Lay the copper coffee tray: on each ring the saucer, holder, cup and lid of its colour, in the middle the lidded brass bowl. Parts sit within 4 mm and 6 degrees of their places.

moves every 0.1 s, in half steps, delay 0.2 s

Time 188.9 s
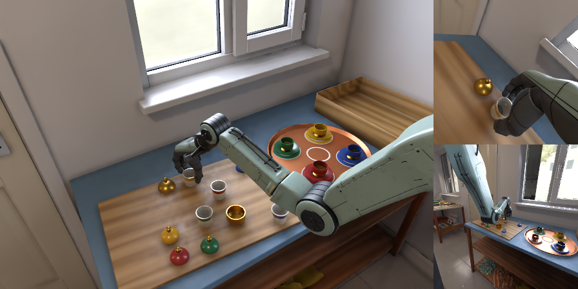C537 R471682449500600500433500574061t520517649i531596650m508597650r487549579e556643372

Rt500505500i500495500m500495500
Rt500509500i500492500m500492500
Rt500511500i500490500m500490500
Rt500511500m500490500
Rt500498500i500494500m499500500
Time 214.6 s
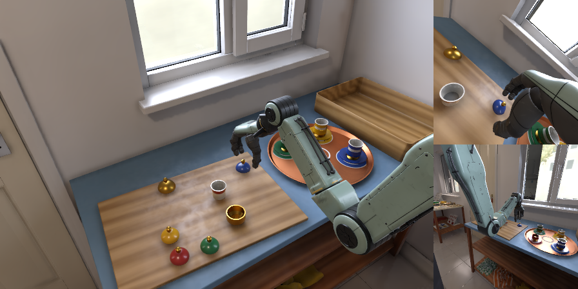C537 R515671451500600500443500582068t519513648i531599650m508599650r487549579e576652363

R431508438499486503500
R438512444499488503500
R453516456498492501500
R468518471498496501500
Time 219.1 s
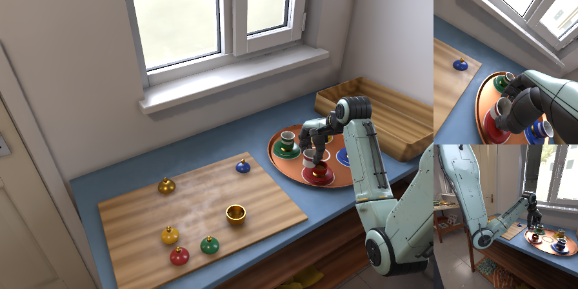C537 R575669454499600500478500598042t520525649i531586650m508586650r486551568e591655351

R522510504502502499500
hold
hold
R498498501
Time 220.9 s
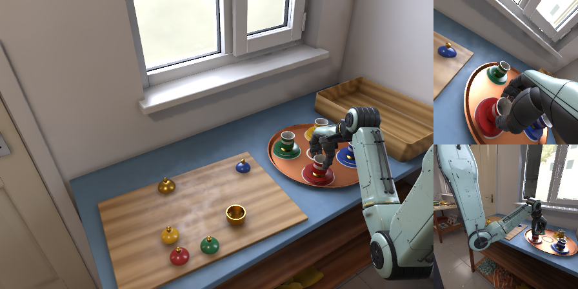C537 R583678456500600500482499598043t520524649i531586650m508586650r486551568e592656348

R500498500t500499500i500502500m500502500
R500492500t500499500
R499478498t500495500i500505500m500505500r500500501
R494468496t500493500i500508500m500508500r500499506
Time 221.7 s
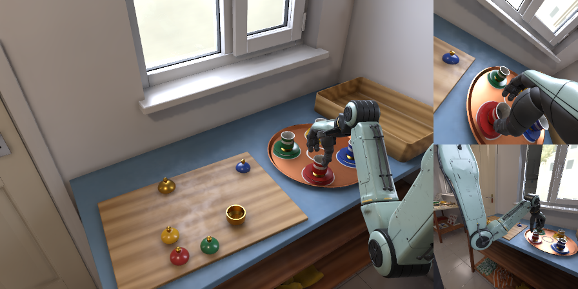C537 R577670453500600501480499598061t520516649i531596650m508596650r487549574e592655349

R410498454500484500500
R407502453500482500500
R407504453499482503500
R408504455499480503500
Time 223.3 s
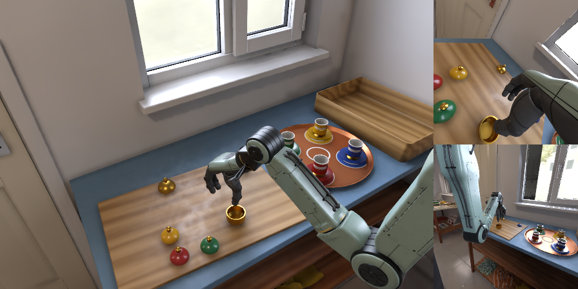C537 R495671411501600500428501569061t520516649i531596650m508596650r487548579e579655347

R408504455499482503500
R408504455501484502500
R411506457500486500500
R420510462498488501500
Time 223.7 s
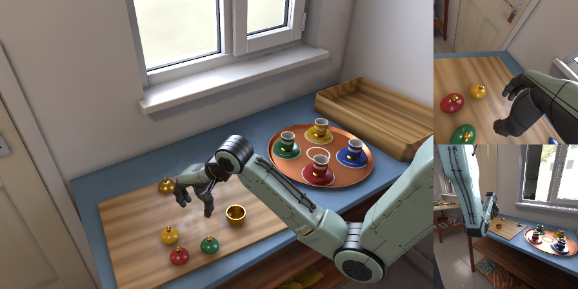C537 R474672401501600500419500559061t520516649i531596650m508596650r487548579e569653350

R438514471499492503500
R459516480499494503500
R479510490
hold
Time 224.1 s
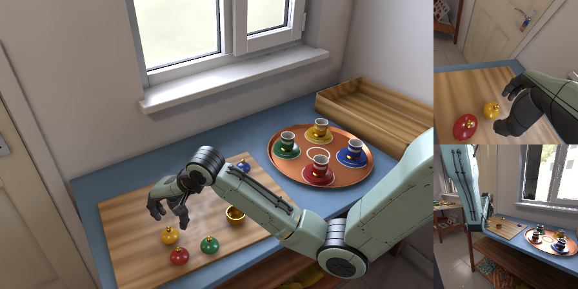C537 R461675394501600500415501553061t520516649i531596650m508596650r487548579e562651350

hold
hold
hold
R501520502t500502500i500498500m500498500
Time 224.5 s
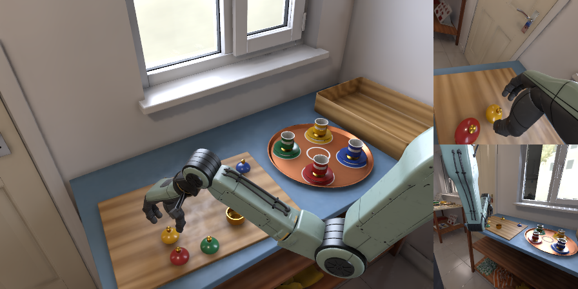C537 R459676393500600500415500553061t520516649i531596650m508596650r487548579e561650350

R501536502t500506500i500495500m500494500
R500536500t500509500i500491500m500491500
R500524500t500510500i500490500m500490500
R500512500t500511500i500489500m500490500
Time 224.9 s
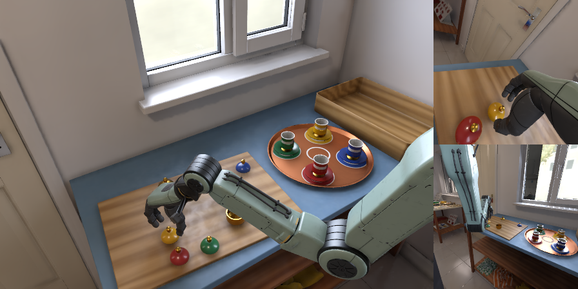C537 R460681393501600500415501553054t520519649i531592650m508592650r487548579e562651350

Rt500510500i500490500
R500500500t500503500i500495500m500494500
Rt500504500i500497500m500495500
Rt500502499m500498499
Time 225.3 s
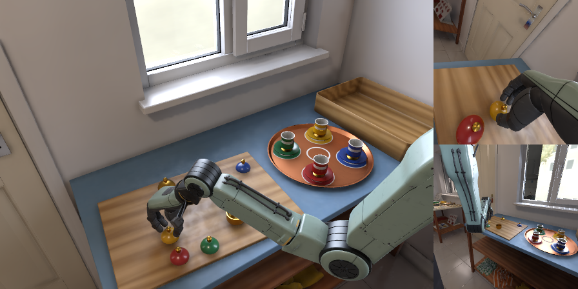C537 R459683393500600500415500553028t520532649i531578650m508580650r487548579e563651349

Rt499500500m500499500
Rt500502500i500497500m500496500
Rt500504500i500495500
Rt500505500i500495500m500495500
Rt500505500i500495500m500495500
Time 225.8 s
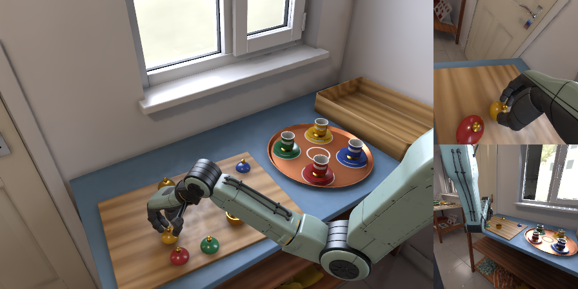C537 R459683393500600500415500553022t520534649i531576650m508575650r487548579e563651349

Rt500504500i500495500m500495500
Rt500505500i500494500m500495500
Rt500505500i499494500m500495500
Rt500502500i499494500m500494500
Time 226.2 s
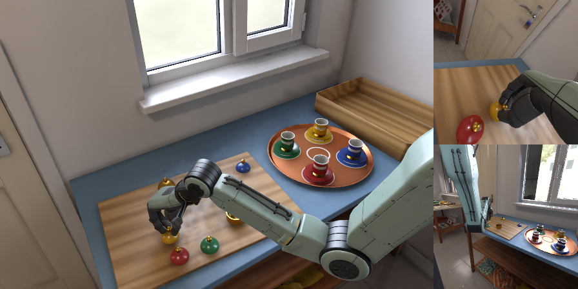C537 R459683393500600500415500553011t520540649i531570650m508570650r487548579e563651349

Ri499498499m500499499
Rt500505498m500499498r500501499
Rt500506498i500499499r500500497
R501494502r500500496
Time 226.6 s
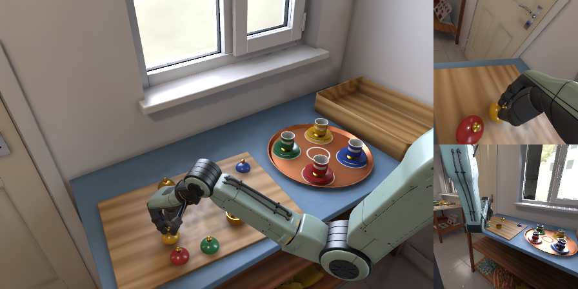C537 R459683393500600500415500553006t520540649i531565651m508566651r487548579e563651349

R504478504
R515464512500502500500m500498499r500501497
R536460531500504500500
R556462548500508500500
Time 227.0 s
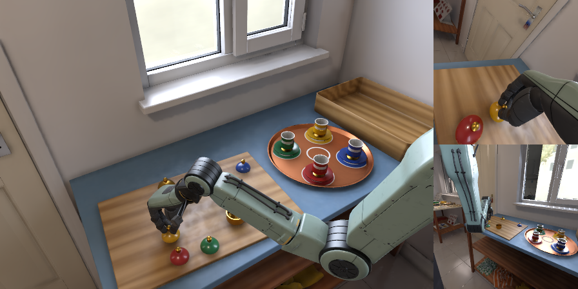C537 R460680394500600500415500553005t520542649i531566650m508567650r487548575e563651350

R572472562500510500500
R580482570500512500500
R582488570499514498500
R582490570501514497500
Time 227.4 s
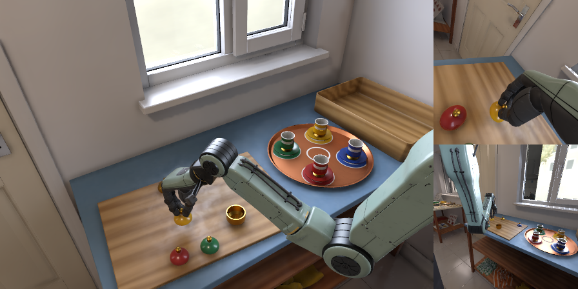C537 R471673404500600500418500557005t520542649i531566650m509567650r487549574e567652352

R581490571502514499500
R582492573502516499500
R582492570499516498500
R583492572499518498500
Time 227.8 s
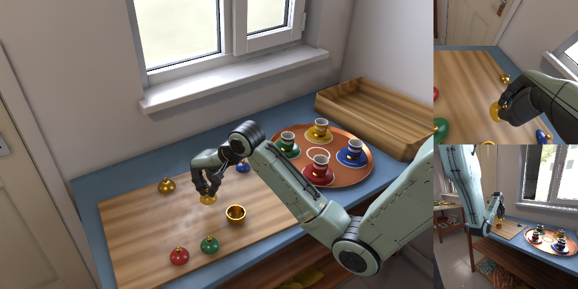C537 R490671419499600500425500566005t520542649i531566650m509567650r487549574e574653353

R581490571502518499500
R581490571502518499500
R582490570501518497500
R582490570501518497500
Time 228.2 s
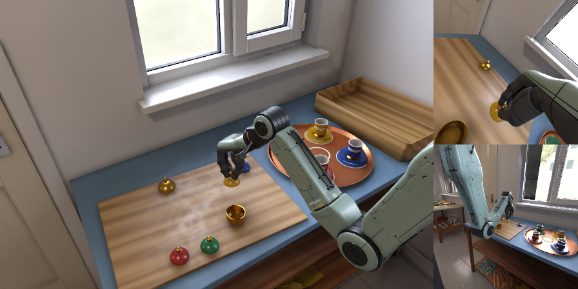C537 R508669435499600499434500575005t520542649i531566650m509567650r487549574e578653356

R582492573502518499500
R582492573502520499500
R581490571501520497500
R582490570501518497500
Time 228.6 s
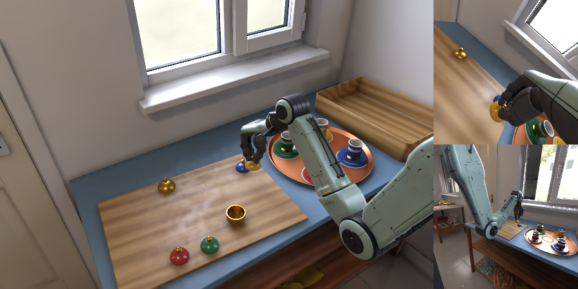C537 R529667454499600500446500584005t520542649i531566650m509567650r487549574e581652364

R582490570502518499500
R581492571500518500500
R581490571500518500500
R582490570502518499500
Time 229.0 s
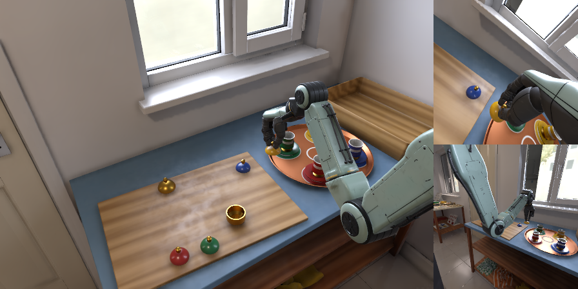C537 R545665467500600500457500590005t520542649i531566650m509567650r487549574e583650370

R582490570501518497500
R581490571501516497500
R581490571502516499500
R582492570502516499500
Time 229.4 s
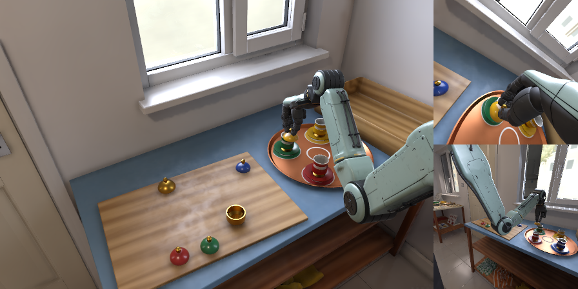C537 R564663483500600499470501595005t520542649i531566650m509567650r487549573e587646381

R582492570502514499500
R581494571502512499500
R576498567502512499500
R565506559502510499500
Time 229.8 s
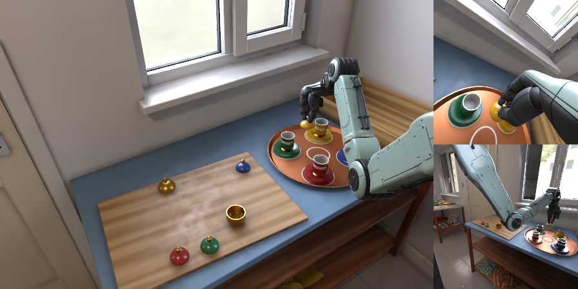C537 R582661499499600499481501598005t520542649i531566650m509567650r487549573e593640393

R548518543502506499500
R529524526504504498500
R510514511
hold
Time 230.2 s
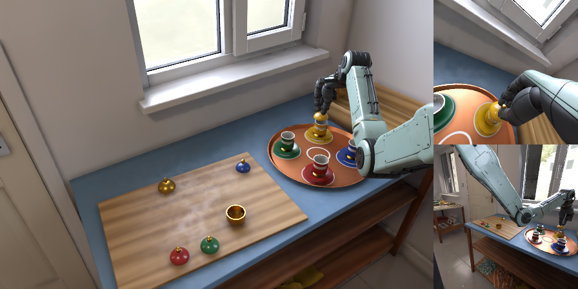C537 R597663512499600499488501599005t520542649i531566650m509567650r487549573e598633402

R497500499
Rt501504499i499497499m499498500
hold
hold
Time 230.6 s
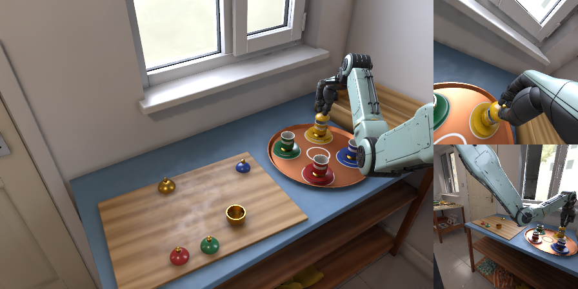C537 R598664514500600500489500599005t520542649i531566650m509567650r487549573e599633402

R498506501
R498516501
R500520500
R500516500
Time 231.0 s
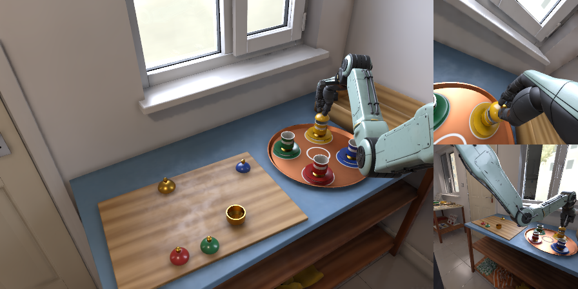C537 R598665514500600501489499599005t520542649i531566650m508567650r487549573e598633402

hold
hold
hold
R500502500t500502500i500498500m500499500
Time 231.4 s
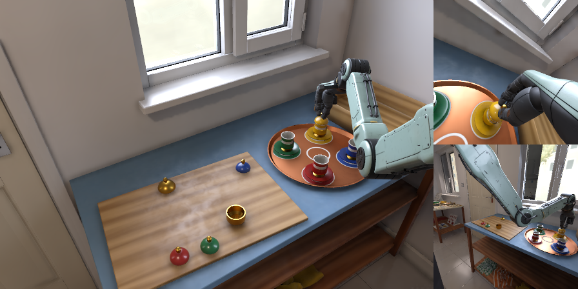C537 R598668514500600500489500599005t520542649i531566650m508567650r487549573e598633401

Rt500501500i500499500m500499500
Rt500499500i500501500m500501500
hold
R500498500t500499500i500502500m500502500
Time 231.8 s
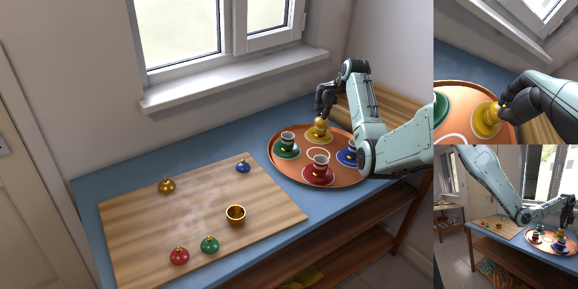C537 R598668514500600501489499599007t520541649i531566650m508567650r487549573e598633401

R500494500t500499500i500502500m500502500
R498478501t500496500i500505500m500505500
R494464496t500493500i500510500m500509500r500499503
R468466480498496501500t500491500i500511500m500510500r500499504
R441476463498492501500t500495500r500499505
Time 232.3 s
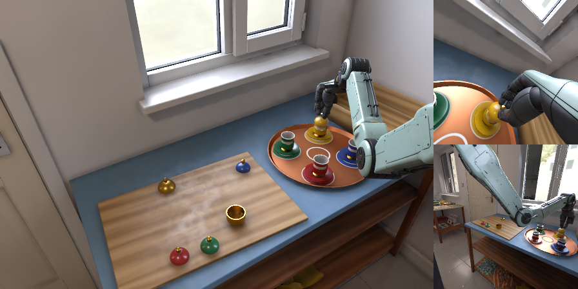C537 R598665514500600501489499599014t520538649i531570650m508571650r487549574e598633402

R422490452500490500500r500500503
R410502447500488500500t500501500
R408510446497486499500r500500501
R410512445497486499500
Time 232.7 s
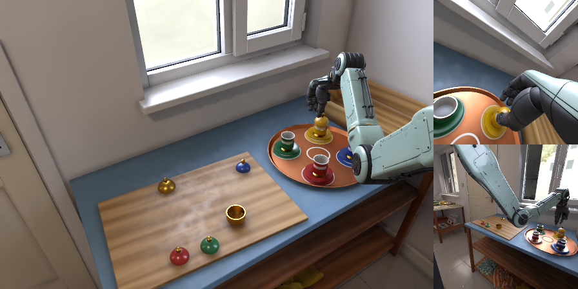C537 R587661507500600501484499599029t519532649i531580650m508580650r487548579e594636398

R410514445500486500500
R407514444499484503500
R410512445498484501500
R410512447498484501500
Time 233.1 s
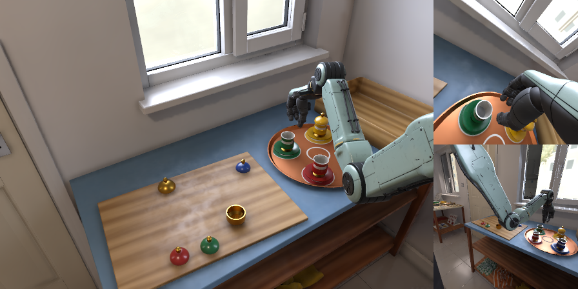C537 R566663495501600501474500597028t519533649i531580650m508580650r487548580e587642388

R410514445498484501500
R410514445500484500500
R410514445500484500500
R410516445499486503500
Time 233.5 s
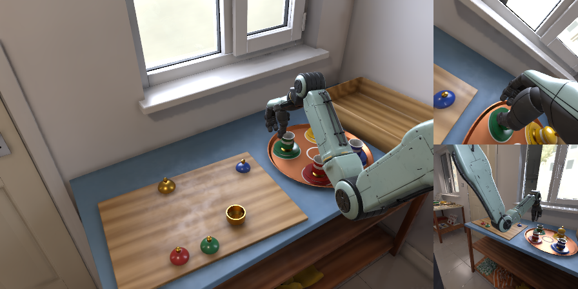C537 R543667480501600500461500592028t519533649i531580650m508580650r487548580e580647379

R416518448499488503500
R426524455498490501500
R445532467498494501500
R465532480
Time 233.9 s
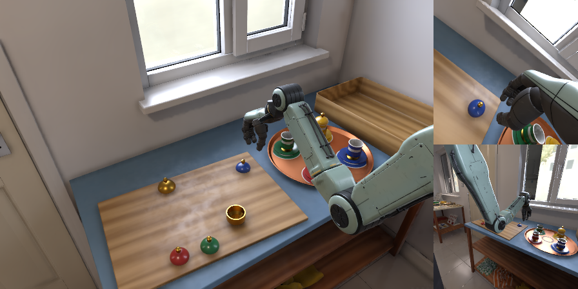C537 R524670469500600500452500588028t519533649i531580650m508580650r487548580e575648372

R484518490501498502500
R496506497
hold
hold
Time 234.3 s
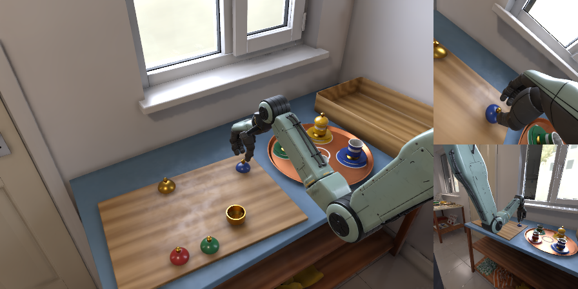C537 R517676465500600500450500586028t519533649i531580650m508580650r487548580e575649370

R500520500t500502499i500498499m500499499
R500536500t500505499i499496499m500497499r500500498
R502534499t500501500i500498500m501498500r500501500
R500524500t500501500m501500500
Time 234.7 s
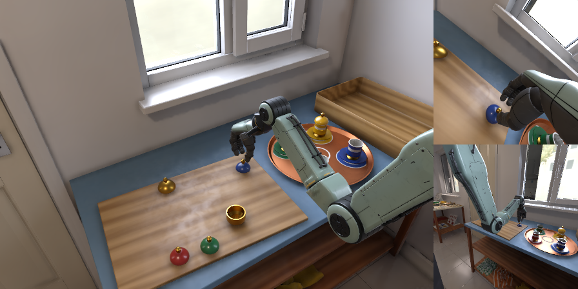C537 R517679465500600500450500586026t520534648i531579650m508579650r487548580e575650369

R500512500t500502500i500499500m500499500r500500498
Rt500499500i500499500r500500501
Rt500502500i500498500m500498500r500500499
Rt500499500i500501500m500500501r500500502
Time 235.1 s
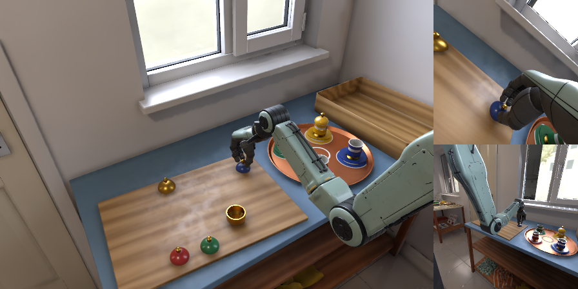C537 R518683465500600500450500586022t520536648i531577650m508577650r487549578e576650368

Rt500500501i500499500m500499500
Rt500503500i500495500m500496500
Rt500505500i500495500m500494500
Rt500505500i500495500m500495500
Rt500504500i500495500m500495500
